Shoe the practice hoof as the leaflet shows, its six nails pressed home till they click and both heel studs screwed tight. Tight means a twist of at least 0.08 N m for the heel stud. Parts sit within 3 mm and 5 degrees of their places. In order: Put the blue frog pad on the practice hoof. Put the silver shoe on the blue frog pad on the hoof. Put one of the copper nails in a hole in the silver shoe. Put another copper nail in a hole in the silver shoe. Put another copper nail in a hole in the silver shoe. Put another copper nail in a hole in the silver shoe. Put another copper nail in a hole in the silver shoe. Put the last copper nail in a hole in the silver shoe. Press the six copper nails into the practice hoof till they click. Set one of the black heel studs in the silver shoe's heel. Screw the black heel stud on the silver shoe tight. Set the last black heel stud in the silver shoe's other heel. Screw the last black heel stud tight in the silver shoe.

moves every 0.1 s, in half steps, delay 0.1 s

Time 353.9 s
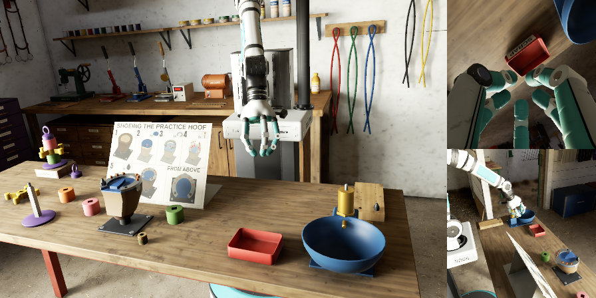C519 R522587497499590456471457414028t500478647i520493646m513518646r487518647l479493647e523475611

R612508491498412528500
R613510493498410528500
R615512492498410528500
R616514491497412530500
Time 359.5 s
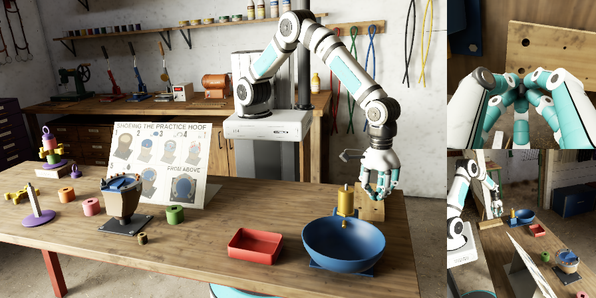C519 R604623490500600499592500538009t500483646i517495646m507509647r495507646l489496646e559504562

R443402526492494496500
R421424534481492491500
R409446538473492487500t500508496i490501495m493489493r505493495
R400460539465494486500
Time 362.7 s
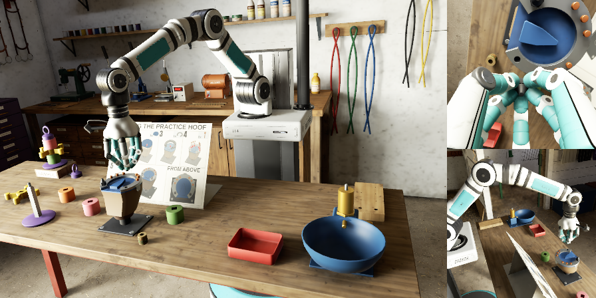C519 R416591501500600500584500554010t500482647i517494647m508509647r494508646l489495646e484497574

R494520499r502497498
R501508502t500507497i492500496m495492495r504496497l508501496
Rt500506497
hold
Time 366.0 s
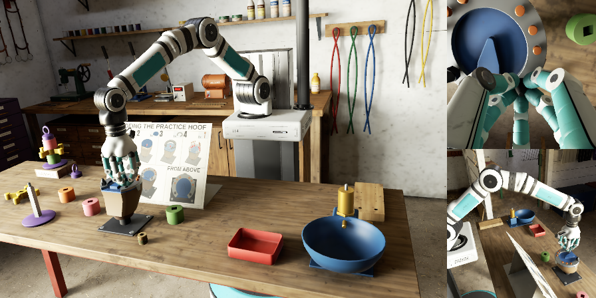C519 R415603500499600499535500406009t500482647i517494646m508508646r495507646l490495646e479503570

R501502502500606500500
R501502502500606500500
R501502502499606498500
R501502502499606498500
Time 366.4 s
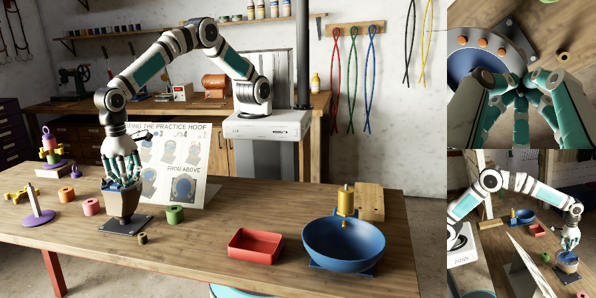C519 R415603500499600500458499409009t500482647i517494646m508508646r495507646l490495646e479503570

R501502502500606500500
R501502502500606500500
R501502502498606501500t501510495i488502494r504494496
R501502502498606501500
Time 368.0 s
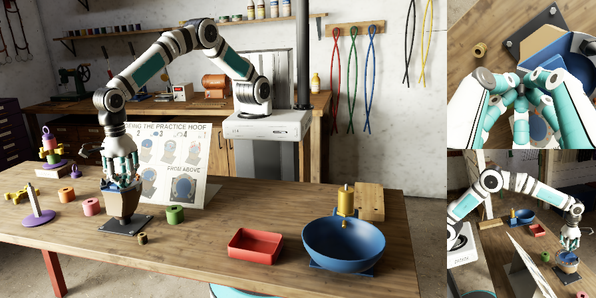C519 R415603500500600500542500591009t500482647i517494646m508508646r495507646l490495646e479503569

hold
hold
R501498502t501510495r503494496
hold
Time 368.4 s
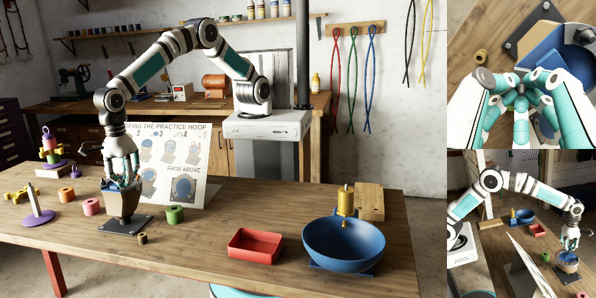C519 R415603500500600500550500587009t500482647i517494646m508508646r495507646l490495646e479503570

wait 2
R500500503t501508496i490501495m493490493r502495497l510502494
R500502503t500503499i496500499m497496498r501498499l504501498
Rt500499500i501500500m501500500r500501500l499500500
R501504502500498500500m501500500
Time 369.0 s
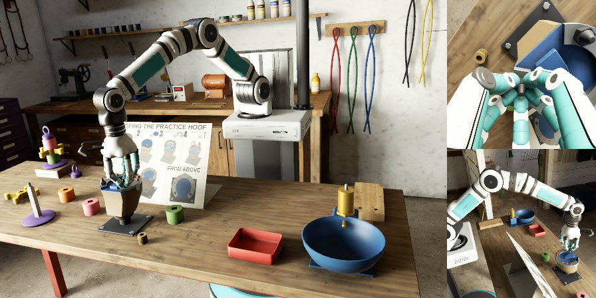C519 R415603500500600500550500587010t500482647i517494647m508508647r494507646l489495647e479503570

Rm501501500r500501500
R501502502500492500500t500499500i501499500r499501500l499500500
R501498504500456500500t500497500i502499500m501502500r498502500l498499500
R501496504500416500500t500496499i503498499m501503499l497499499
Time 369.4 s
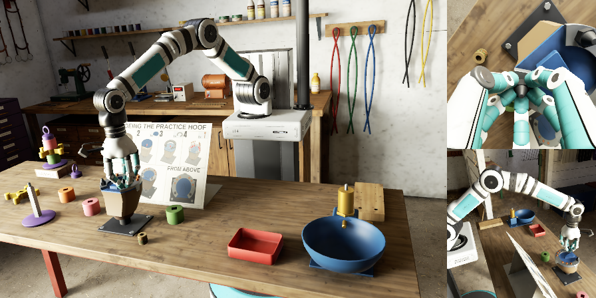C519 R415604500500600500547500588013t500480647i519494647m509510647r494508646l488495647e479503569

R501496502500398500500t500498500i502499500
R501498502500396500500t500501500m501502500r499502500l498499500
R501498502500394500500t500502500i499500500r499502500l498500500
R501498502500394500500t500502500i498501500m501501500
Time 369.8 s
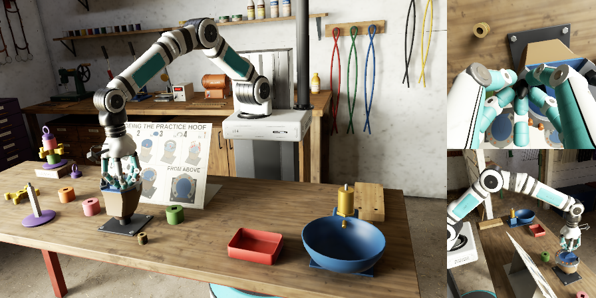C519 R415604500500600500480500598018t500478647i521493647m510512646r492510646l485494646e479503570

R501498502500396500500m501501500r498502500l498500500
R501498502500396500500t500501500m502502500r498503500l497499500
R500498503500394500500m501502500
R500498503500394500500i499500500m501502500
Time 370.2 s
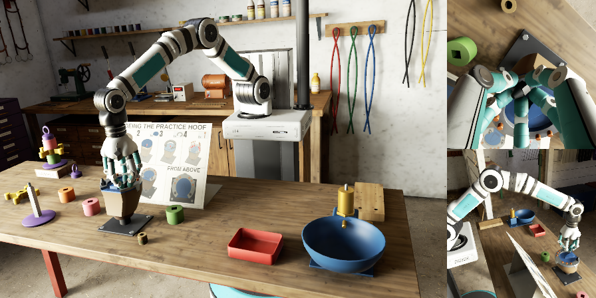C519 R415604500499600500416500554020t500480647i520493647m511514646r490513646l483493646e479503570

R501498502502396499500
R501498502502396499500r499502500
R501500502500396500500l500501500
R501498502500396500500
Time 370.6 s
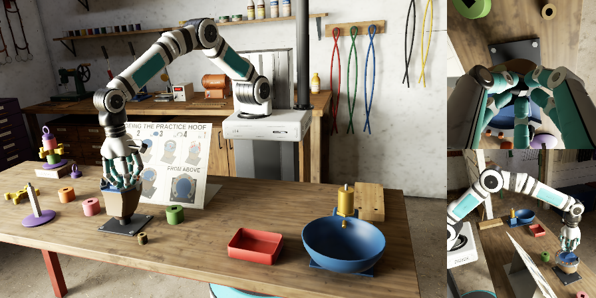C519 R415604500500600501402500478022t500480647i519494647m512515646r489515646l481493646e479503569

R501498502500394500500
R500498500500394500500
R501498502500396500500
R501498502500396500500
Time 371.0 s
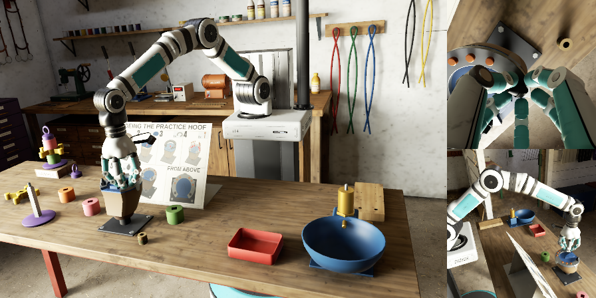C519 R415604500500600500447500415024t500480647i519494647m512516646r489516646l481494646e479503569

R501498502500394500500
R500498503500394500500
R500498503500396500500
R501498502500396500500
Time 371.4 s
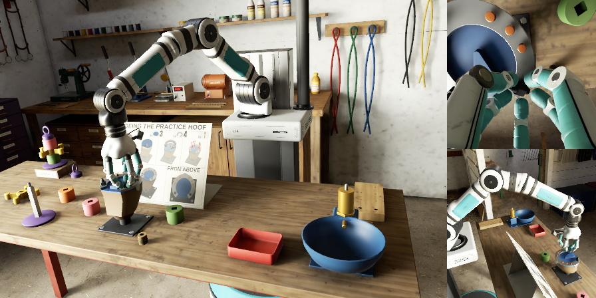C519 R415604500500600500523500403024t500480647i519494647m512516646r488516646l481494646e479503570

R501498502500396500500
R501498502500396500500
R501498502500394500500
R501498502500394500500
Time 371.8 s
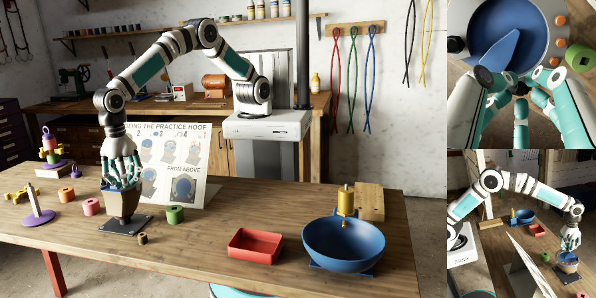C519 R415604500500600500585500448024t500480647i519494647m512516646r488516646l481494646e479503570

R501498502500396500500
R501498502500396500500
R501498502500396500500
R501498502498422501500
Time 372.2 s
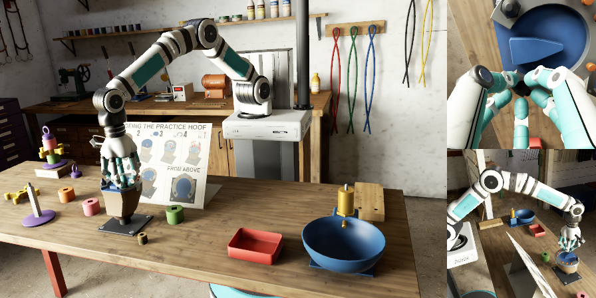C519 R415604500500600500597500524024t500480647i519494647m512516647r488516646l481494646e479504569

R501498502498464501500
hold
Rm499500500l499500500
Rt500504500i496502500m497497500r502498500l503501500
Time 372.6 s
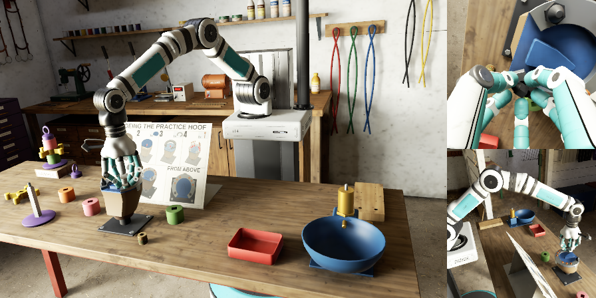C519 R415604500500600500583500556024t500480647i519494647m512516647r488516646l481494646e479503570

Rt500505500i495502500r502497500
Rt500505500i495502500m497496500l504501501
Rt500500499i495502500m500500499r500500501l504501501
Rt500499500i495502500r500501500l505502500
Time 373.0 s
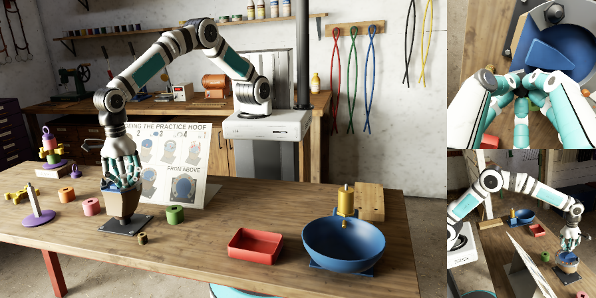C519 R415603500500600500583500556018t500484647i514495647m510514647r489515647l484495647e479503570

Ri494502500l500500499
Ri494502499
Rt500501499i498501499r501498499l503501499
Rt500505498i494502496m497496498r504494497l509503497
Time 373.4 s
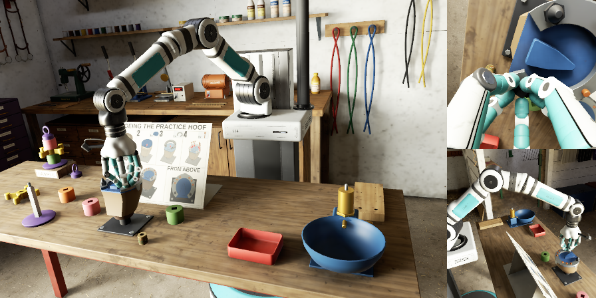C519 R415603500500600500583500556020t500483647i509497647m511514646r489516647l484495647e479503570

Rt500506497i492502495m495494497r505492496l511503496
R501500502500528500500i492502495l510503495
R501500504500570500500
R500500503500596500500t500502499l509504495
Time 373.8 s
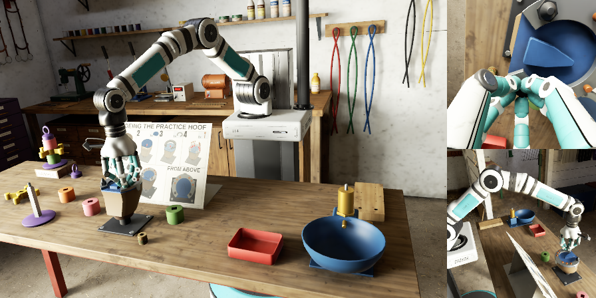C519 R415603500500600500590500543015t500486645i509497647m510512646r490514646l486495647e479503570

R501500502500606500500
R501500502500606500500
R501500502500606500500
R501500502500606500500
